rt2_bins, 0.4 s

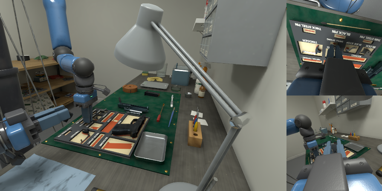R 450 -214 167, 49 86 14, 87 -50 0, 19. L 391 -18 36, 0 0 -100, 1 100 0, 7. Base. Camera 765 -539 374, -23 91 -34, 96 26 5

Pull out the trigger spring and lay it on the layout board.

0 128 128 128 128 128 128 254 129 127 119 127 129 130 241 128 128 128
